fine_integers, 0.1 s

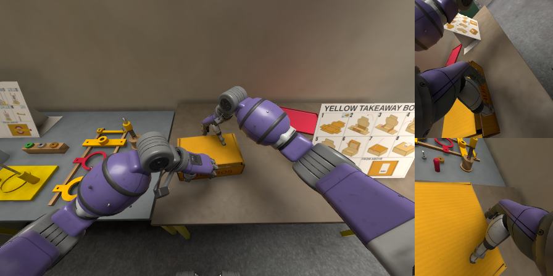R 565 -35 864, -16 -16 -98, 68 70 -22, 96, tips 15 -11 123, 21 96 127, 4 107 125, -12 107 122. L 377 22 873, 13 8 -99, -23 97 5, 62, tips 15 -9 125, 21 -86 126, 4 -86 125, -13 -87 121. Base. Head -1 48. Camera 161 -1 1321, 66 -1 -75, -2 -100 0
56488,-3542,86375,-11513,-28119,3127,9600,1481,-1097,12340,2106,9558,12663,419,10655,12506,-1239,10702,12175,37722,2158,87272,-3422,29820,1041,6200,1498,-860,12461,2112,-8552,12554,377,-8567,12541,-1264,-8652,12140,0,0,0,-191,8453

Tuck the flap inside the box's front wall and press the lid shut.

56486,-3585,86121,-11455,-28136,3158,8137,1339,-603,12407,2144,9405,12688,438,10602,12485,-1234,10676,12171,37705,2156,87272,-3422,29822,1041,6184,1502,-842,12461,2117,-8569,12555,464,-8505,12545,-1316,-8624,12120,1,-3,0,-189,8453
